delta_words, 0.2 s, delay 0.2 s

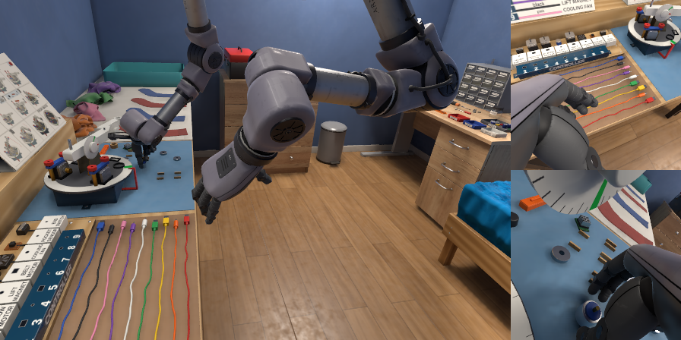R -403 545 1072, 0 100 4, -18 -4 98, 40, tips 15 19 124, 23 75 126, 5 74 126, -11 40 66, -27 38 60. L -21 300 497, 22 81 55, 94 -32 9, 96, tips 15 12 123, 26 -105 124, 5 -106 125, -16 -106 122, -40 -102 103. Base. Camera 568, 2 46 89, 100 -5 0

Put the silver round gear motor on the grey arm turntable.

R down 2 close 5t500504500i499496500m500496500r500500500l500500500 L right 0 B500500500
